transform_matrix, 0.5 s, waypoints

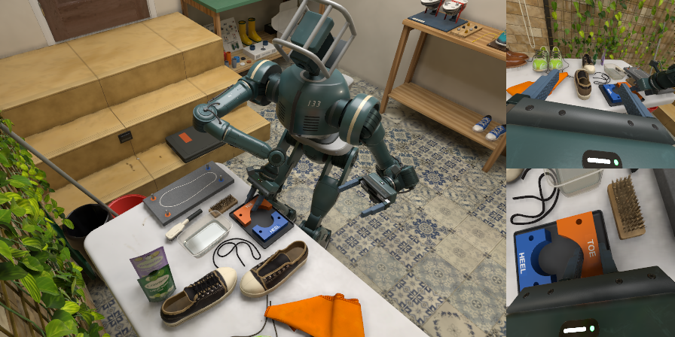R 420 7 768, 60 -12 -79, -20 -98 0, 30. L 326 337 939, 88 -47 -7, -48 -87 -10, 110. Base. Camera 1055 516 1759, -56 -44 -70, -61 79 -1
right matrix: 0.778 -0.197 0.596 0.420 -0.157 -0.980 -0.119 0.007 0.608 -0.001 -0.794 0.768; gripper: 0.030
left matrix: 0.014 -0.476 0.879 0.326 -0.122 -0.874 -0.471 0.337 0.992 -0.100 -0.070 0.939; gripper: 0.110
base: 0.000 0.000 0.000

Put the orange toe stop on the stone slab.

right matrix: 0.792 -0.063 0.607 0.439 -0.051 -0.998 -0.036 -0.015 0.608 -0.003 -0.794 0.836; gripper: 0.001
